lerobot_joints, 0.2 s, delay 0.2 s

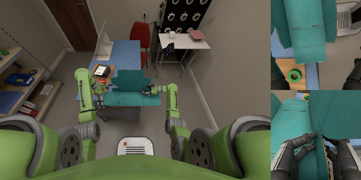R joints 12 3 29 54 101 -107 20, 546 -58 869, 19 90 -39, 98 -14 15, 0, tips 18 -3 141, 18 9 144, -18 5 143, -18 -8 143. L joints 15 -30 89 50 78 -148 43, 443 222 940, -1 -29 -96, -99 15 -3, 126, tips 18 100 128, 18 -102 129, -18 -102 129, -18 101 130. Torso joints 732. Base. Head 0 57. Camera 98 1 1566, 54 0 -84, 0 -100 0
{"right_j1.pos": 11.8, "right_j2.pos": 2.7, "right_j3.pos": 28.5, "right_j4.pos": 54.3, "right_j5.pos": 101.2, "right_j6.pos": -106.8, "right_j7.pos": 20.4, "right_grip.pos": 0, "right_thumb_x.pos": 18.2, "right_thumb_y.pos": -2.9, "right_thumb_z.pos": 141.0, "right_index_x.pos": 18.4, "right_index_y.pos": 9.2, "right_index_z.pos": 144.1, "right_middle_x.pos": -18.4, "right_middle_y.pos": 5.0, "right_middle_z.pos": 142.5, "right_ring_x.pos": -18.4, "right_ring_y.pos": -8.1, "right_ring_z.pos": 142.9, "left_j1.pos": 14.7, "left_j2.pos": -29.9, "left_j3.pos": 89.0, "left_j4.pos": 49.6, "left_j5.pos": 77.8, "left_j6.pos": -148.3, "left_j7.pos": 43.0, "left_grip.pos": 100, "left_thumb_x.pos": 18.5, "left_thumb_y.pos": 100.2, "left_thumb_z.pos": 128.1, "left_index_x.pos": 18.4, "left_index_y.pos": -101.7, "left_index_z.pos": 129.3, "left_middle_x.pos": -18.4, "left_middle_y.pos": -102.2, "left_middle_z.pos": 128.6, "left_ring_x.pos": -18.4, "left_ring_y.pos": 100.6, "left_ring_z.pos": 129.7, "t1.pos": 732.1, "forward.pos": 0.0, "left.pos": 0.0, "turn_left.pos": 0.0, "pan.pos": 0.1, "tilt.pos": 57.2}

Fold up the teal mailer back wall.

{"right_j1.pos": 11.9, "right_j2.pos": 3.2, "right_j3.pos": 27.8, "right_j4.pos": 53.4, "right_j5.pos": 100.7, "right_j6.pos": -106.2, "right_j7.pos": 18.7, "right_grip.pos": 0, "right_thumb_x.pos": 18.2, "right_thumb_y.pos": 14.9, "right_thumb_z.pos": 129.3, "right_index_x.pos": 18.4, "right_index_y.pos": -28.6, "right_index_z.pos": 116.4, "right_middle_x.pos": -18.4, "right_middle_y.pos": -28.0, "right_middle_z.pos": 117.5, "right_ring_x.pos": -18.4, "right_ring_y.pos": 28.4, "right_ring_z.pos": 117.4, "left_j1.pos": 18.7, "left_j2.pos": -26.2, "left_j3.pos": 86.1, "left_j4.pos": 46.0, "left_j5.pos": 74.3, "left_j6.pos": -142.6, "left_j7.pos": 44.5, "left_grip.pos": 100, "left_thumb_x.pos": 18.4, "left_thumb_y.pos": 99.9, "left_thumb_z.pos": 128.5, "left_index_x.pos": 18.4, "left_index_y.pos": -100.9, "left_index_z.pos": 129.7, "left_middle_x.pos": -18.4, "left_middle_y.pos": -101.6, "left_middle_z.pos": 128.9, "left_ring_x.pos": -18.4, "left_ring_y.pos": 100.4, "left_ring_z.pos": 129.7, "t1.pos": 731.8, "forward.pos": 0.0, "left.pos": 0.0, "turn_left.pos": 0.0, "pan.pos": 0.1, "tilt.pos": 57.2}
